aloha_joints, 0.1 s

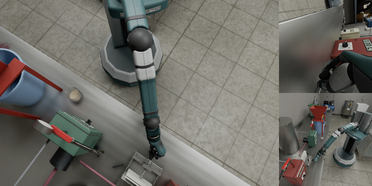R joints 2 83 50 -3 -50, 846 -41 646, 36 -47 -80, 81 59 2, 0, tips 15 36 124, 22 52 122, 6 37 69. Torso joints 545. Camera 758 -92 1637, -25 5 -97, 21 98 0
[0.032, 1.447, 0.868, -0.060, -0.878, 0.00, 0.015, 0.036, 0.124, 0.022, 0.052, 0.122, 0.006, 0.037, 0.069, 0.545]

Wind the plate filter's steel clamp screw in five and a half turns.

[0.031, 1.449, 0.867, -0.061, -0.880, 0.09, 0.016, 0.018, 0.124, 0.021, 0.064, 0.124, 0.005, 0.034, 0.067, 0.545]
